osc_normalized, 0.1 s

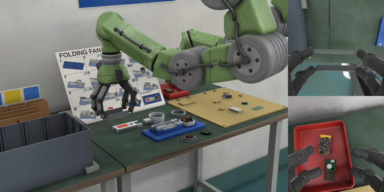R 731 -400 840, 46 -19 -87, -38 -93 1, 61, tips 18 -45 145, 18 32 133, -18 32 133, -18 -32 133. L 471 208 930, 0 0 -100, -21 -98 0, 75, tips 18 43 146, 18 -48 146, -18 -46 146, -18 46 146. Base. Camera -369 913 1327, 68 -67 -31, -71 -70 -3

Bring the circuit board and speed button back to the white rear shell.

[0.005, 0.029, -0.018, 0.000, -0.004, -0.001, 0.31, 0.000, 0.022, -0.028, 0.000, -0.019, -0.001, 0.000, -0.016, -0.001, 0.000, 0.020, 0.001, 0.000, 0.000, 0.000, 0.000, 0.000, 0.000, 0.04, 0.000, 0.000, 0.000, 0.000, 0.000, 0.000, 0.000, 0.000, 0.000, 0.000, 0.000, 0.000, 0.000, 0.000, 0.000]
